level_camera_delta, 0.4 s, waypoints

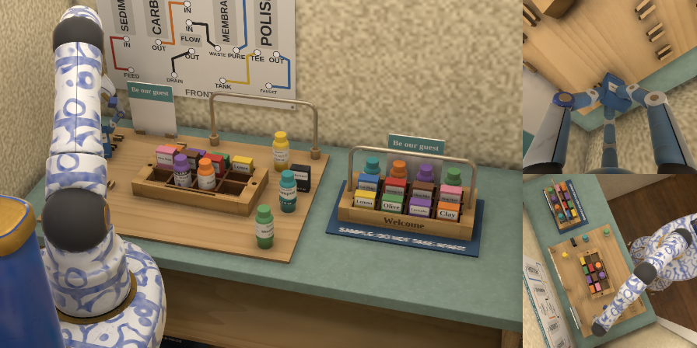R -418 1002 1597, 0 100 0, -99 0 -11, 21, tips 0 -17 145, 17 9 145, -17 9 145. Base. Camera 1091, -2 58 81, 100 3 0

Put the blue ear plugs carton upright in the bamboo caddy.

R512453495500502500485t500512494i480490489m519490489
